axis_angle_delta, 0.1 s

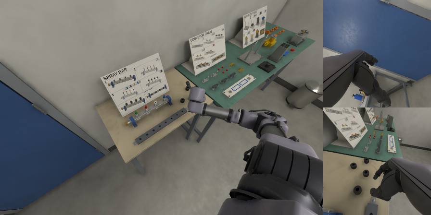R 369 -614 960, 44 -6 -90, -44 -89 -15, 14, tips 15 26 124, 22 67 126, 5 44 74, -11 40 66, -27 38 59. L 503 376 929, 42 55 -72, -89 9 -45, 96, tips 15 12 123, 26 -105 124, 5 -106 125, -16 -106 122, -40 -102 103. Base. Head -53 56. Camera 203 -57 1655, 34 -44 -83, -80 -60 0

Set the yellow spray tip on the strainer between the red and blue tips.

right position: -2.5 -1.2 -2.2; rotation: 0.01 0.45 -0.89 8.7; gripper: 1.4; thumb: 0.0 0.0 0.0; index: 0.0 0.0 0.0; middle: 0.0 0.0 0.0; ring: 0.0 0.0 0.0; little: 0.0 0.0 0.0
left position: 0.0 0.0 0.0
base: 0.0 0.0 0.0
